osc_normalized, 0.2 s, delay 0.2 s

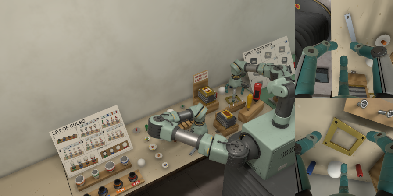R 637 -306 56, 0 0 -100, 24 97 0, 101, tips 0 -58 147, 50 29 147, -50 29 147. L 384 163 90, 0 0 -100, 81 58 -1, 30, tips 0 23 147, 20 -12 147, -20 -12 147. Base. Camera -520 794 1344, 72 -28 -63, -44 -89 -12

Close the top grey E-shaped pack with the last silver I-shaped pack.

[0.000, 0.000, 0.000, 0.000, 0.000, 0.000, -0.42, 0.000, 0.000, 0.000, 0.000, 0.000, 0.000, 0.000, 0.000, 0.000, -0.003, 0.007, -0.040, -0.003, 0.003, -0.007, 0.57, 0.000, 0.000, 0.000, 0.000, 0.000, 0.000, 0.000, 0.000, 0.000, 0.000, 0.000, 0.000]
